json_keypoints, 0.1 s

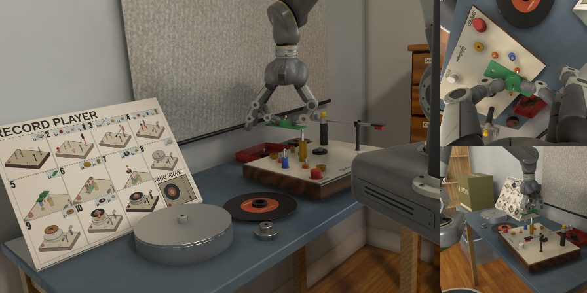R 518 115 166, 4 5 -100, 59 81 7, 26, tips 0 -27 158, 30 95 176, 0 22 160, -30 95 176. Base. Camera -485 604 390, 93 -28 -24, -31 -95 -9
{"arm": {"points": [512.9, 109.0, 285.8, 504.1, 96.9, 164.6, 531.1, 133.8, 167.6], "thumb": [0.0, -26.9, 157.8], "index": [30.3, 94.8, 176.1], "middle": [0.0, 22.1, 159.6], "ring": [-30.3, 94.9, 175.8]}, "base": [0.0, 0.0, 0.000]}

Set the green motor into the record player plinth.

{"arm": {"points": [506.2, 103.1, 274.5, 500.9, 96.1, 153.8, 520.7, 120.0, 155.6], "thumb": [0.0, -16.0, 153.2], "index": [30.3, 94.6, 176.1], "middle": [0.0, 5.8, 152.3], "ring": [-30.3, 94.8, 175.9]}, "base": [0.2, 0.0, 0.000]}
